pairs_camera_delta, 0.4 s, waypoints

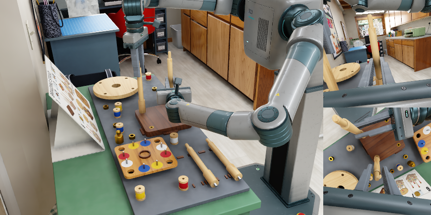R -89 -141 1370, 5 88 48, -35 46 -81, 31. L 37 -112 1429, -6 -48 88, 100 -7 3, 19. Base. Camera 749, -5 -88 -48

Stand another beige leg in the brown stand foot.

R: position x=-1 y=+0 z=+0 rotation rx=-3.1 ry=-54.7 rz=-29.9 | L: position x=+0 y=+0 z=+0 grip=-19 | base forward=+0 left=+0 turn_left=+0.0
